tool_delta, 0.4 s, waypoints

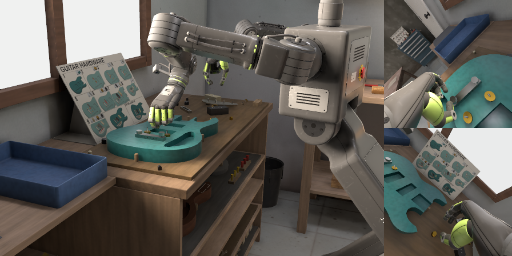R 97 311 1633, 0 100 0, -96 0 29, 27, tips 15 26 124, 24 68 125, 6 68 125, -10 40 66, -21 39 60. L -90 399 1304, 0 100 0, 55 0 83, 11, tips 18 -28 106, 18 -66 108, 6 -43 74, -10 -40 66, -21 -39 59. Base. Camera 496, 0 29 96, 100 -1 0

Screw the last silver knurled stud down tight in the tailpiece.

R500500500500500500501t500500500i500500500m500500500r500500499l500500500 L500500524500500501499t500500500i500500500m500500500r500500500l500500500 B500500500
